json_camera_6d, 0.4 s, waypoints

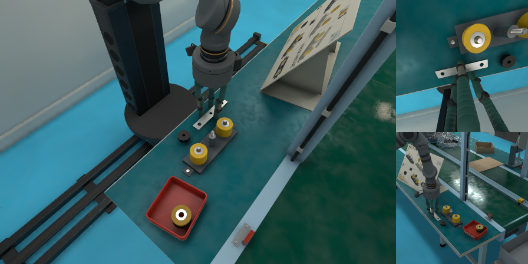R 34 -66 699, -1 57 82, -17 81 -57, 35. Camera 1299, 1 -57 -82
{"arm": {"position": [0.034, -0.066, 0.699], "rotation": [0.985, 0.146, -0.089, -0.171, 0.805, -0.567], "gripper": 0.035}}

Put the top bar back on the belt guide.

{"arm": {"position": [0.034, -0.076, 0.659], "rotation": [0.985, 0.146, -0.090, -0.171, 0.805, -0.568], "gripper": 0.028}}
